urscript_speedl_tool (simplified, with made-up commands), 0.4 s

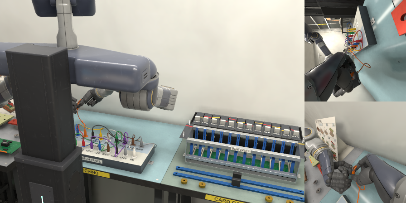R -351 660 1495, -74 64 -20, -13 16 98, 0, tips 14 38 124, 17 57 125, 7 45 63, -10 42 56, -22 41 51. L -361 686 1487, 74 62 26, -33 0 94, 5, tips 18 -32 106, 18 -62 108, 7 -43 74, -10 -40 66, -22 -40 59. Base. Camera 787, 0 39 92, 100 -1 0

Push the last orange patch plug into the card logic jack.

right: speedl(in_tool([0.000, 0.000, 0.000, 0.00, 0.00, 0.00]), a=5)
right: rq_move(255)
right: set_thumb([0.000, 0.000, 0.000])
right: set_index([0.000, 0.000, 0.000])
right: set_middle([0.000, 0.000, 0.000])
right: set_ring([0.000, 0.000, 0.000])
right: set_little([0.000, 0.000, 0.000])
left: speedl(in_tool([-0.017, -0.001, -0.114, 0.00, 0.00, 0.00]), a=5)
left: rq_move(242)
left: set_thumb([0.000, 0.000, 0.000])
left: set_index([0.000, 0.000, 0.000])
left: set_middle([0.000, 0.000, 0.000])
left: set_ring([0.000, 0.000, 0.000])
left: set_little([0.002, 0.003, 0.001])
set_base([0.000, 0.000, 0.000])
